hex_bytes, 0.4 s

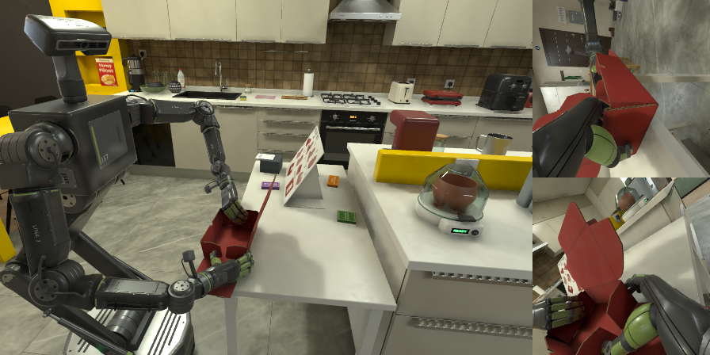R -104 615 716, -1 21 98, 100 -2 2, 95, tips 15 -2 124, 21 109 120, 4 107 123, -13 118 114, -25 110 98. L -79 618 923, 68 71 -18, 23 3 97, 23, tips 15 -27 125, 21 -65 125, 4 -66 125, -12 -66 121, -27 -68 109. Base. Camera 1394, 1 43 90, 100 -2 0

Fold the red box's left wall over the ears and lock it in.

8008008008008008002717FF8528108017B082D8017B781C8008008007FB7C982B8027FF8048057E8811EAC800800800800800800800800800800800800800800800800800800
